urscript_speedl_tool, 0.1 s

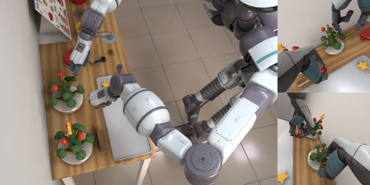R -198 1098 810, -13 99 5, -46 -1 -89, 30, tips 21 23 153, 22 93 155, 9 54 93. L -78 1162 653, 13 98 15, 97 -16 20, 10, tips 21 -37 153, 23 -79 154, 9 -55 79. Base. Camera 1279, 7 85 53, 100 -8 0

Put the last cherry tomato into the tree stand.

speedl(in_tool([0.147, -0.089, 0.151, -0.02, 0.56, -0.79]), a=5) # right
rq_move(190) # right
set_thumb([0.000, 0.000, 0.000]) # right
set_index([0.000, 0.000, 0.000]) # right
set_middle([0.000, 0.000, 0.000]) # right
speedl(in_tool([0.101, -0.065, -0.072, -0.03, -0.02, -0.98]), a=5) # left
rq_move(255) # left
set_thumb([0.000, 0.000, 0.000]) # left
set_index([0.000, 0.000, 0.000]) # left
set_middle([0.000, 0.000, 0.000]) # left
set_base([0.000, 0.000, 0.00])
